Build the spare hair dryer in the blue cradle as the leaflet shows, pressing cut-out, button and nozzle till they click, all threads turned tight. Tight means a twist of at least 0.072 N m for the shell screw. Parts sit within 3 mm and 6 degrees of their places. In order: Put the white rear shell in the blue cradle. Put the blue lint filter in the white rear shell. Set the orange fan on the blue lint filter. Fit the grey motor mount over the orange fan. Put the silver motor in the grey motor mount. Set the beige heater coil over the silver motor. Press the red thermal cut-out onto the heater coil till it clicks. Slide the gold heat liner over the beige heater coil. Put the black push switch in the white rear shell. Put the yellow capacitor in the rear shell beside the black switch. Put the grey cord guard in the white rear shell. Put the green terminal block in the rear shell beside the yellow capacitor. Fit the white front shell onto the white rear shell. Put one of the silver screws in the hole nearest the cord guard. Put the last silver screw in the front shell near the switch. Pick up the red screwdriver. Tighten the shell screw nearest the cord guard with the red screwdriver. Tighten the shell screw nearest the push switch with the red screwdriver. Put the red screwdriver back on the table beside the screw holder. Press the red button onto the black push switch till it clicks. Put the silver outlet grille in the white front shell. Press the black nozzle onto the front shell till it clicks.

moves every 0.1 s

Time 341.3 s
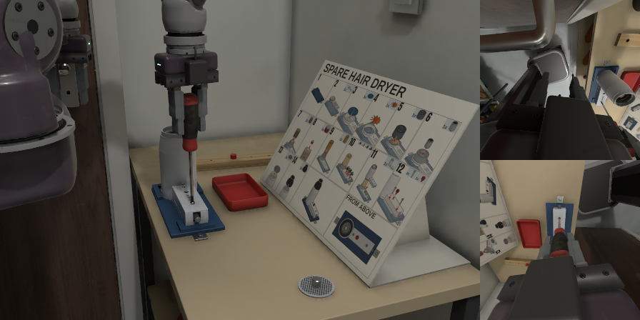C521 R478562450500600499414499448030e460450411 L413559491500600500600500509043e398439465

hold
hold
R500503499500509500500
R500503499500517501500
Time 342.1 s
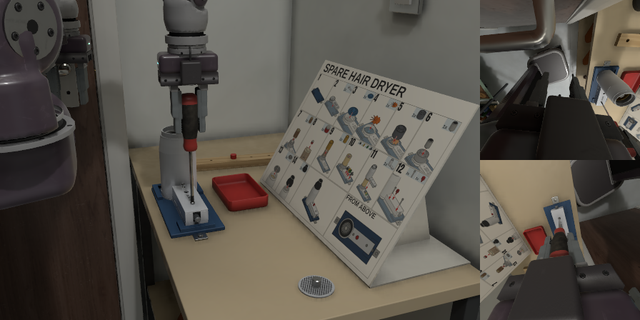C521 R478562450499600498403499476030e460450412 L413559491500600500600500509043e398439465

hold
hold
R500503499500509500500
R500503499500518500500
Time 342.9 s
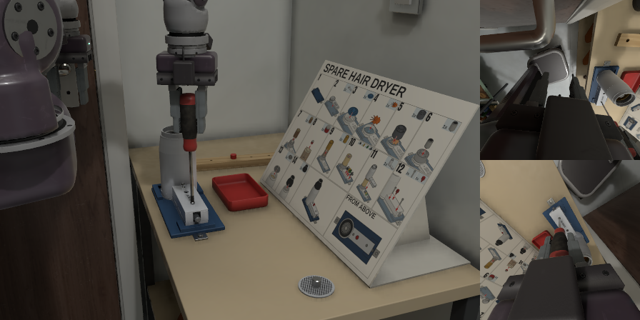C521 R478562450499600499400499508030e460450412 L413559491500600500600500509043e398439465

hold
R500498499501499500500e498503494 Le495504493
R500494499501493501500
R500494499500475501500
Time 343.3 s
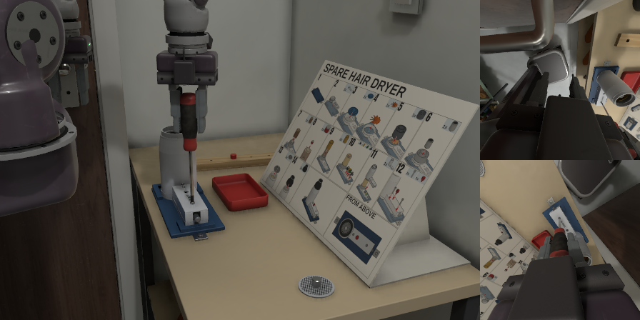C521 R478561450498600499400499504030e459451410 L414560492500600500600500509043e397440463

R499497499500456500500
R499499499500448500500
R499499499500447500500
R499499499500447500500
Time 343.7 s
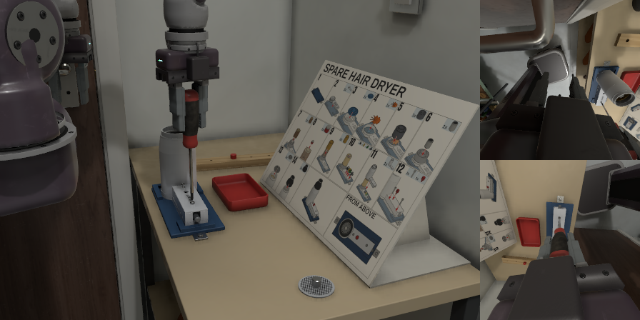C521 R478560450499600498417498444030e459451410 L414559492500600500600500509043e397440464

R499500498500446500500
R499500498500446500500
R500499498500447500500
R500499498500447500500
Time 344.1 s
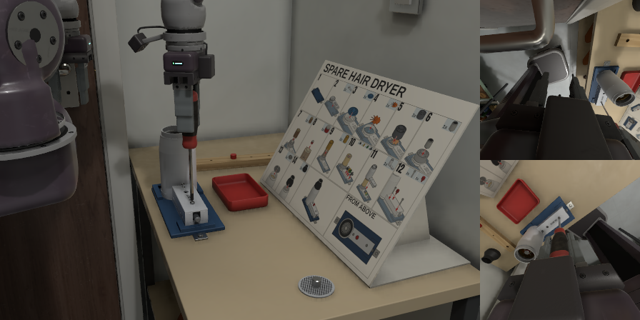C521 R478561449501600498494498400030e459451410 L414559492500600500600500509043e397440464

R500499499500446500500
R500499499500446500500
R500499499500447500500
R500500498500447500500
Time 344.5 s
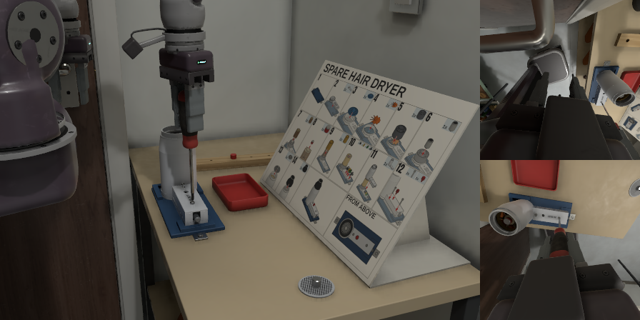C521 R478561449501600499569498427030e458450409 L414559492500600500600500509043e397440464

R500500498499446500500
R500499498499446500500
R500500499500450500500
R500503499500469500500
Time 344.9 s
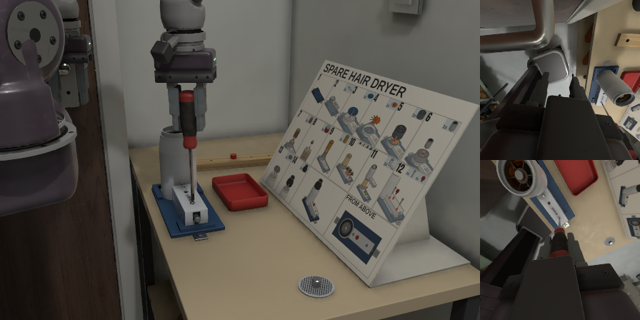C521 R478561449501600500600499499030e459450409 L414559492500600500600500509043e397440464

R500505499500492500500
R500505499500512500500
R500505499501526500500
R500506499501532500500
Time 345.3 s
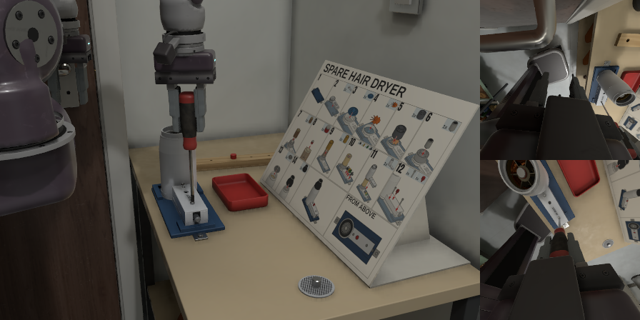C521 R478561449502600499600498495030e459451410 L413559491500600500600500509043e397440464

R500506499500531500500
R500506499500519500500
R500506499500507500500
hold
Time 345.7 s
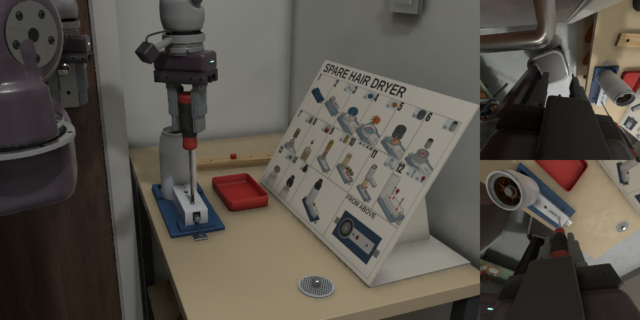C521 R478561449502600499592498462030e459451410 L413559491500600500600500509043e397440464

hold
R500500499500498500500
R500496499500492500500
R500492499500476500500
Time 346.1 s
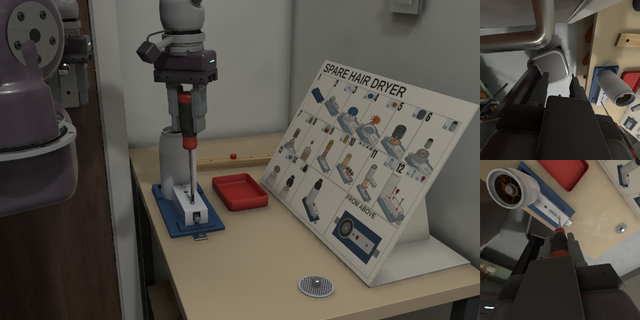C521 R478561449502600499594498467030e458450409 L414560492500600500600500509043e397440464

R500491498500459501500
R500494498500451501500
R501497499500449500500
R501499500500449499500
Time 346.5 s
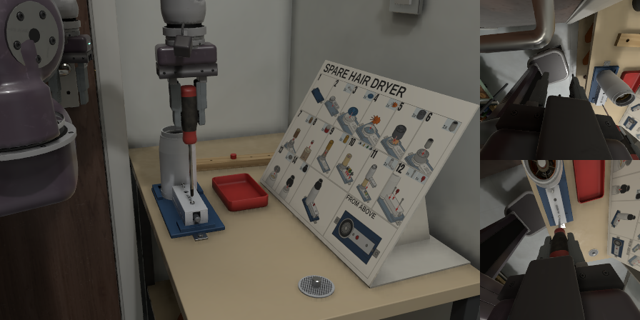C521 R478558449501600500594499535030e458449408 L414559491500600500600500509043e397440464

R501500500501449500500
R500500499500449500500
R500500499500450500500
R500500500500450500500
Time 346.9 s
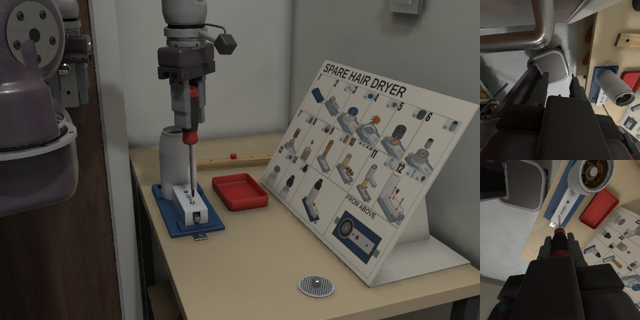C521 R478559449500600501543499591030e459449408 L414559491500600500600500509043e397440464

R500500500501453500500
R500499499501471500500
R500499499500490500500
hold
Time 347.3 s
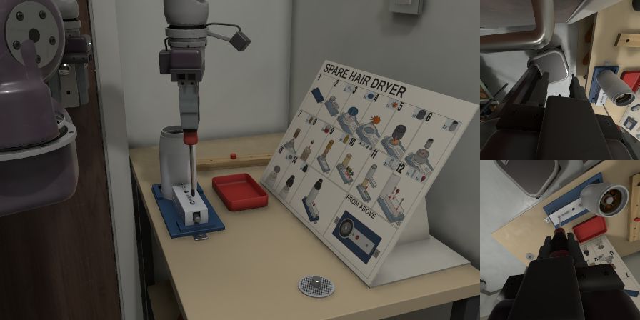C521 R479559449499600501499499600030e459449408 L414559491500600500600500509043e397440464

R499499499
R499499499500500500500
hold
hold
R499502498500524500500
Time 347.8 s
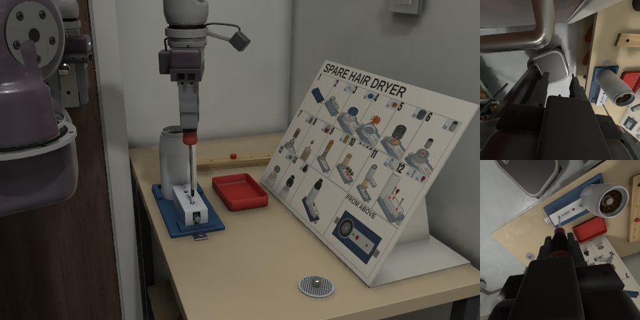C521 R478559450500600501504499600030e459449408 L414559492500600500600500509043e397440464

R499505498500544500500
R499507498500532500500
R499508499500511500500
hold
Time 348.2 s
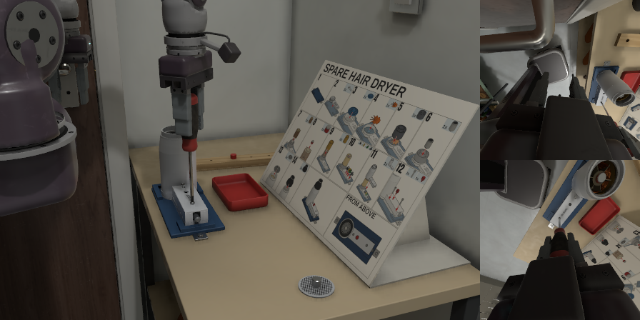C521 R478562449500600501541499591030e459451409 L414559491500600500600500509043e397440464

hold
hold
R500502498500501500500
R499503499500504500500
R499503498500516500500
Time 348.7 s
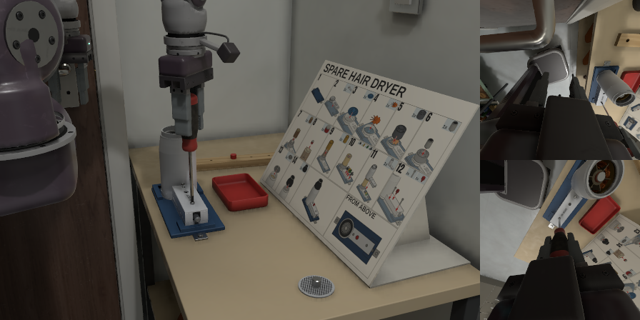C521 R478562449500600501542499591030e459451410 L413559491500600500600500509043e397440464

R500503498500528500500
R500503498500533501500
R500503499500532501500
R499503499500521500500
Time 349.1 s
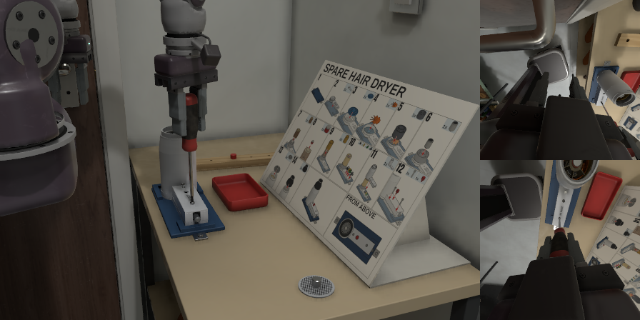C521 R478562449501600501578499563030e459451409 L413559491500600500600500509043e397440464

hold
R500503498
hold
hold
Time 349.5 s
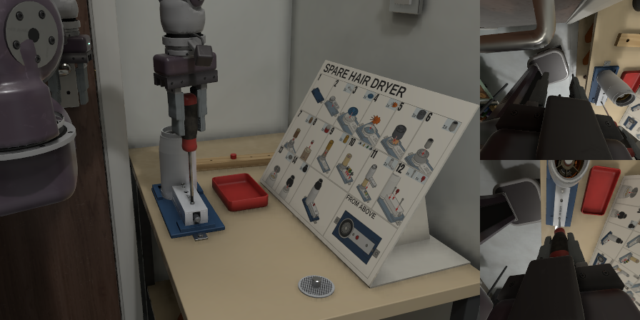C521 R478562449501600501582499558030e459451409 L413559491500600500600500509043e397440464

hold
R500503499500510500500
R500503499500518500500
R500503499500514501500
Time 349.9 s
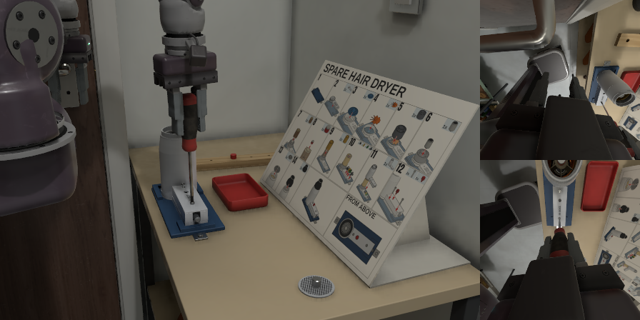C521 R478562449501600501588499547030e459451409 L413559491500600500600500509043e397440464

hold
hold
hold
R499498498500498500500
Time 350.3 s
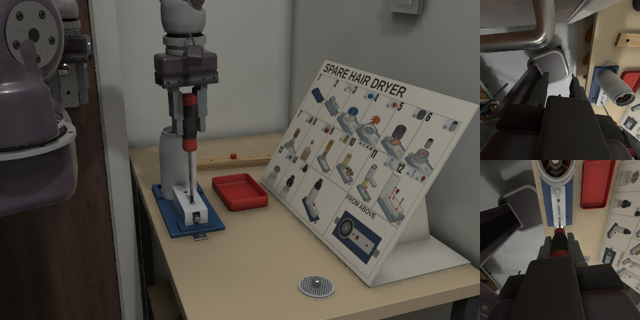C521 R478562449501600501590499543030e459451409 L413559491500600500600500509043e397440464

R499493499500494500500
R499490501500483500500
R499490505500472500500
R496493513500468500500
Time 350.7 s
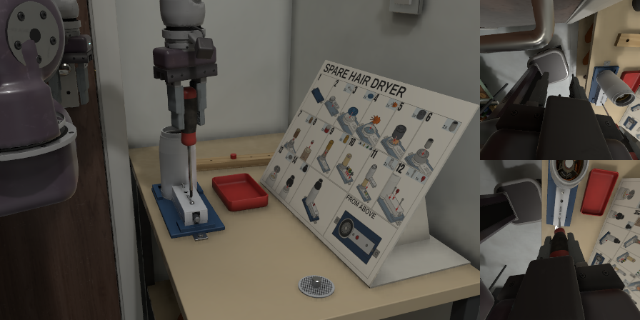C521 R478559450500600501577499564030e458449408 L414559491500600500600500509043e397440464

R493496520501468500500
R492498526501468500500
R491499528501468500500
R491500525502468500500
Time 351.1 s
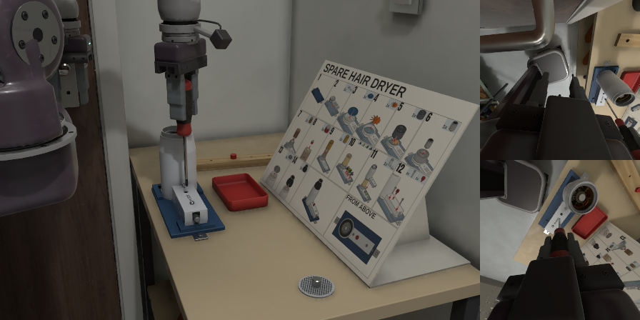C521 R474558461500600501537499593030e457452414 L414559492500600500600500509043e397440464

R493499520502468500500
R496499512501468500500
R498499505501470500500
R499499501501481500500
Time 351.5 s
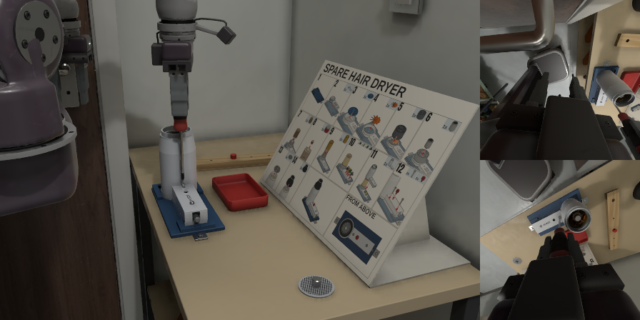C521 R472558468499600502490498599030e457454418 L414559492500600500600500509043e397440464

hold
R500499498
hold
hold
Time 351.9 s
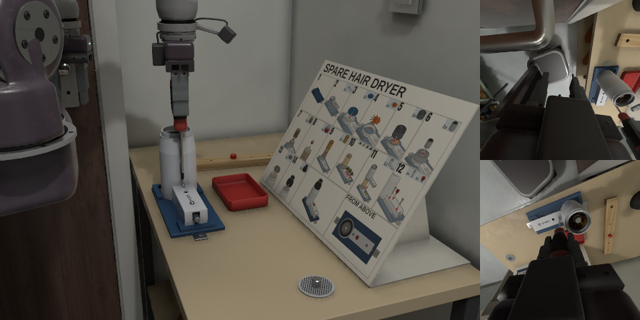C521 R472558467498600502484498599030e457454418 L414559492500600500600500509043e397440464

hold
hold
R500502499500517500500
R500505498500532500500
R499507498500523500500
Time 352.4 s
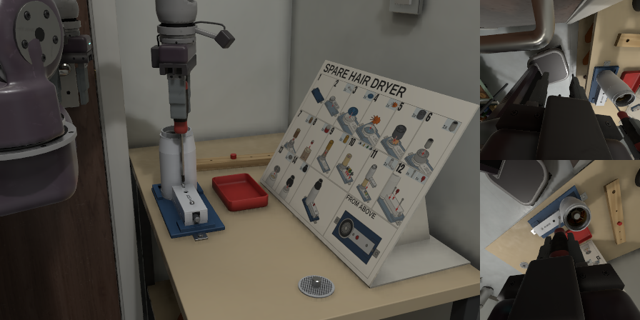C521 R472560467499600503512498599030e457455418 L414559492500600500600500509043e397440464

R499507499
R500504499
hold
hold
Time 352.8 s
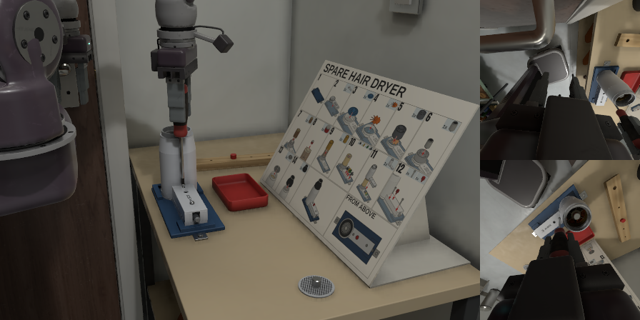C521 R472561467499600502515498599030e457456419 L413559491500600500600500509043e397440464

R500501498500523500500
R499501497500546501500
R499501497500554501500
R499501498499554501500
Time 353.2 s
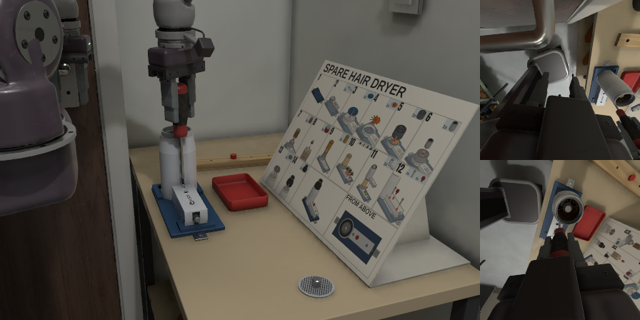C521 R472561467500600503572498569030e456455418 L413559491500600500600500509043e397440464

R500501498499554501500
R500501498499555501500
R499501498500555501500
R499501498500555501500
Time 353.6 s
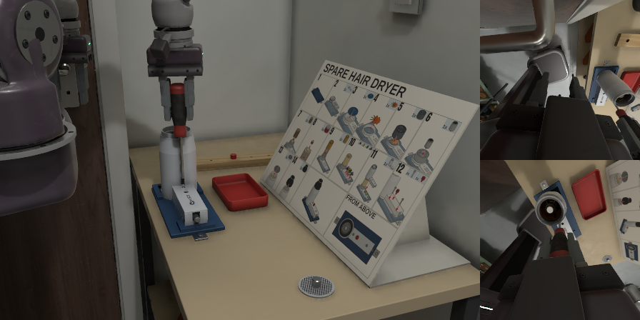C521 R472561467501600502600499504030e456455419 L413559492500600500600500509043e397440464

R500501498499555502500
R500501498499554502500
R499501498499554501500
R499501498499555501500
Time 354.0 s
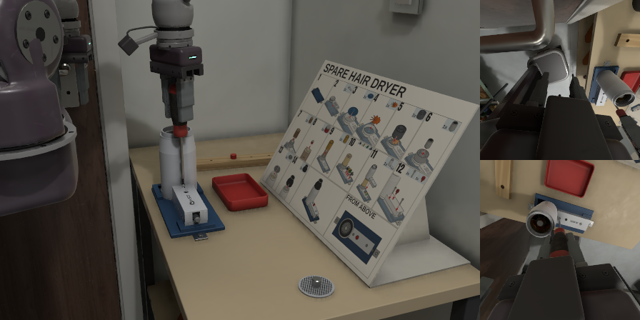C521 R472561467501600501563500422030e456456419 L414559492500600500600500509043e397440464

R499501498499555502500
R499501498500555502500
R499501498500554502500
R499501499499554502500
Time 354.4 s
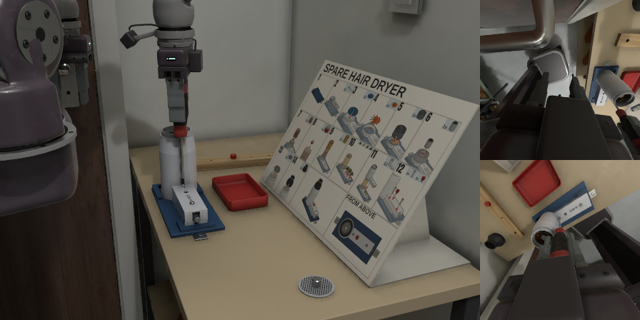C521 R472561468500600501485501401030e456456419 L414559491500600500600500509043e397440464

R500501499499555502500
R500501498500555502500
R500501498500555502500
R499501499500555501500
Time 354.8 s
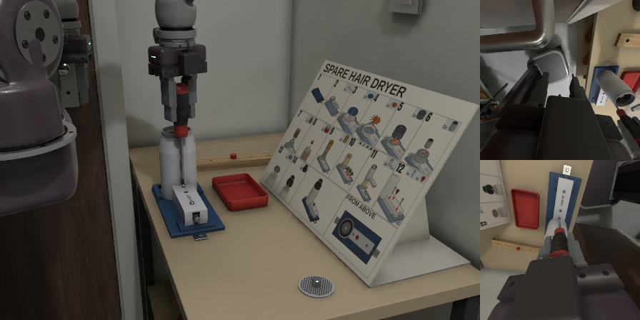C521 R472561468499600501416500445030e457456420 L414559491500600500600500509043e397440464

R499501499499554501500
R500501498500550502500
R500501498500532502500
hold
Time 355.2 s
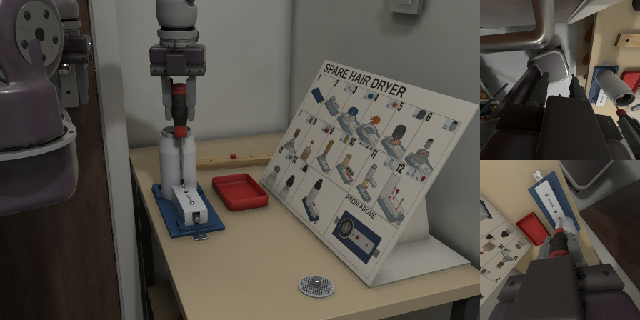C521 R472561468499600501400499501030e457456419 L414559491500600500600500509043e397440464

hold
hold
R499497498500498500500
R499494498500493500500
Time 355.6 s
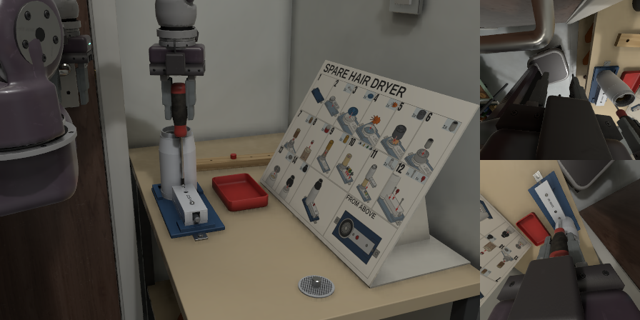C521 R472561468499600501400499498030e457456419 L414559492500600500600500509043e397440464

R499495499500473500500
R499497499501453500500
R499499499501444499500
R500499498500443499500
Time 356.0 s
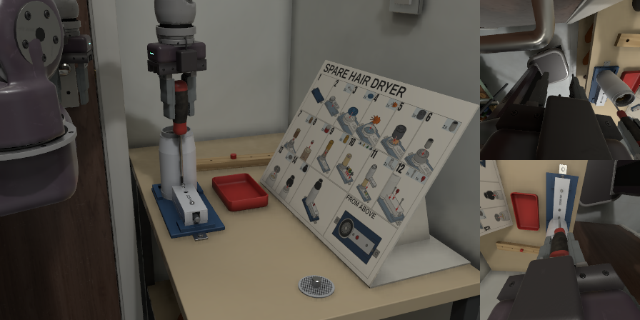C521 R472560468499600501425500434030e457456419 L414559492500600500600500509043e397440464

R500499498500443499500
R499499498500442499500
R499499498500442499500
R499499498500443499500
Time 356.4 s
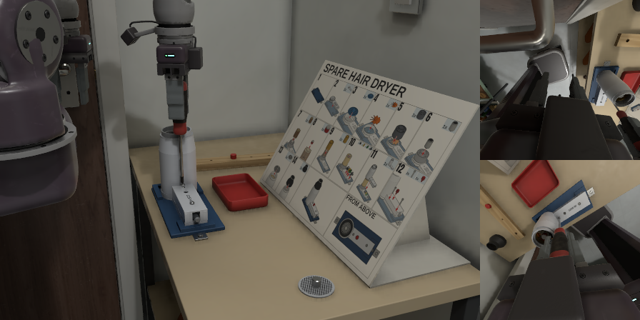C521 R471560467500600500502500400030e456456419 L414559492500600500600500509043e397440464

R500499498501443499500
R500499498501442499500
R500499498500442499500
R500499498500442499500
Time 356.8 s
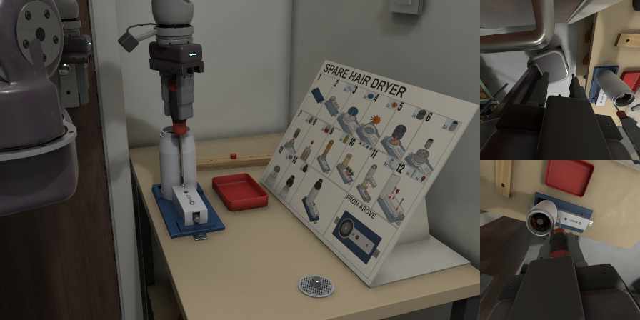C521 R472560467501600501579500438030e456455418 L414559492500600500600500509043e397440464

R500499498500443499500
R501499498500443499500
R501499499501442499500
R501499499501442499500
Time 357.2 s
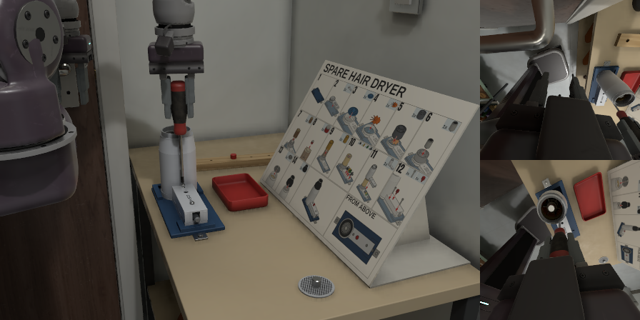C521 R472560467500600502598499521030e456455418 L414559492500600500600500509043e397440464

R500499499500442498500
R500499499500442498500
R500499500501443499500
R501499500501443499500
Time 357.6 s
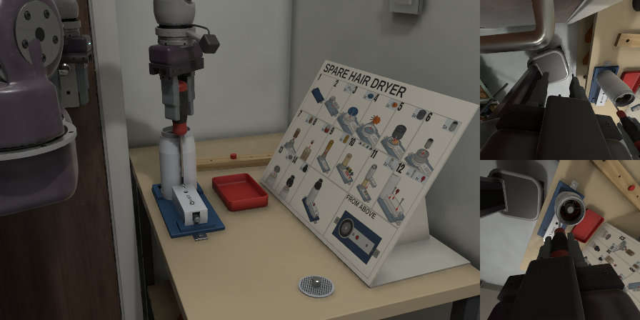C521 R472560467500600502555498583030e456455418 L414559492500600500600500509043e397440464

R501499499501442499500
R500500499500446499500
R500502499500467499500
R499505499501493500500
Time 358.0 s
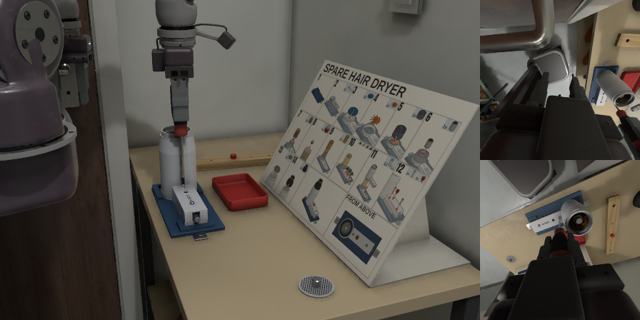C521 R472561467499600503486497599030e457456418 L414559492500600500600500509043e397440464

R499504498500523501500
R500501498500546501500
R500501498500556501500
R499501498499559501500
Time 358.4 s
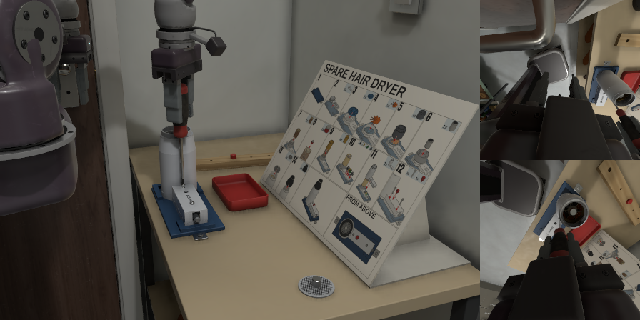C521 R472561467500600503551497586030e457456418 L413559491500600500600500509043e397440464

R499501498499559501500
R499501498499559501500
R500501498500559502500
R500501498500559502500
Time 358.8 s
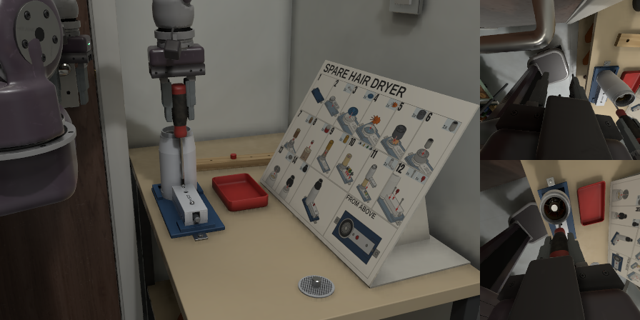C521 R472561467501600503599499515030e456456418 L413559492500600500600500509043e397440464

R499501498499559501500
R499501499499560501500
R499501499499560502500
R499501499500559502500
